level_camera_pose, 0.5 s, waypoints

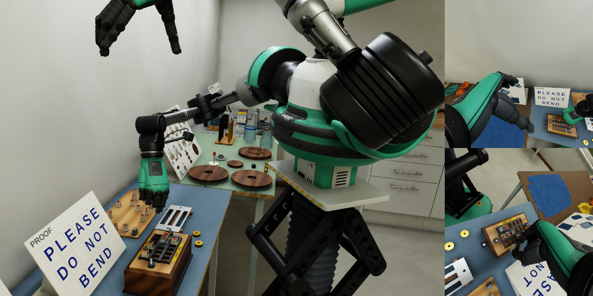R -151 438 810, -14 96 26, 35 29 -89, 2, tips 15 35 125, 15 60 126, 7 45 62, -10 42 56, -22 42 51. L -135 16 582, -12 94 33, 94 0 34, 96, tips 15 12 123, 21 -106 124, 4 -106 125, -13 -107 122, -28 -104 102. Base. Camera 611, 2 31 95, 100 -6 0
R462609452486596526535529411002t500500500i500500500m500500500r500500500l500500500 L466504396488594533594500534096t500500500i500500500m500500500r500500500l500500500 B500500500

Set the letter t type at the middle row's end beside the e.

R466615434484594530589527463000t501513496i502488496l501499501
